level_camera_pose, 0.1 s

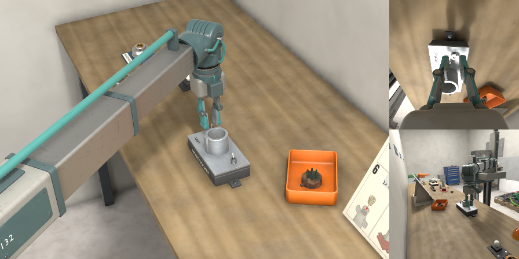R -26 892 1305, 0 100 0, 88 0 47, 20. Base. Camera 971, -4 57 82, 100 7 0
R493723576500600500588500547020 B500500500

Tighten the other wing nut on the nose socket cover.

R493723576500600500539500592020
